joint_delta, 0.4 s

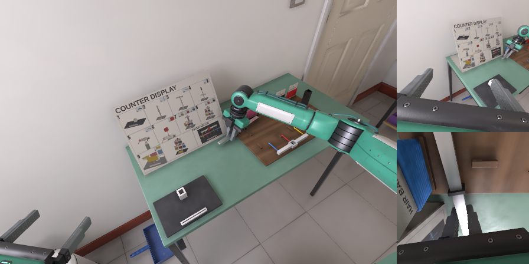R joints 62 24 -59 67 72 -89 111, 721 -155 801, -1 25 -97, -97 -23 -5, 16. L joints 7 46 38 132 -97 83 -12, 479 410 1100, 79 -46 -40, -53 -84 -9, 110. Torso joints 577. Base. Camera 196 164 1515, 64 -21 -74, -42 -90 -11

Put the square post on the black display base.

R487540517601503474586485 L500500501501500500500500 B500500500
